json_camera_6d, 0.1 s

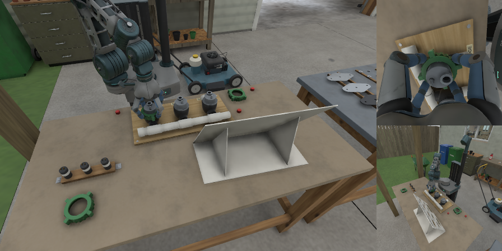R -165 -70 850, 1 70 72, 69 -52 50, 81, tips 0 -52 157, 52 0 157, 0 48 157, -48 0 157. Base. Camera 647, -1 -70 -72
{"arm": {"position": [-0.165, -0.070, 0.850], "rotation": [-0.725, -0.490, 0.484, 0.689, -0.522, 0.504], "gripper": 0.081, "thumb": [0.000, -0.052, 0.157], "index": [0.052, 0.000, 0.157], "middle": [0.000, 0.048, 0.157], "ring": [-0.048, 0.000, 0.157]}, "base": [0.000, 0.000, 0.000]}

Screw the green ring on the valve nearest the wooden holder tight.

{"arm": {"position": [-0.165, -0.072, 0.849], "rotation": [-0.737, -0.486, 0.469, 0.676, -0.529, 0.513], "gripper": 0.067, "thumb": [0.000, -0.049, 0.157], "index": [0.047, 0.000, 0.157], "middle": [0.000, 0.045, 0.157], "ring": [-0.045, 0.000, 0.157]}, "base": [0.000, 0.000, 0.000]}
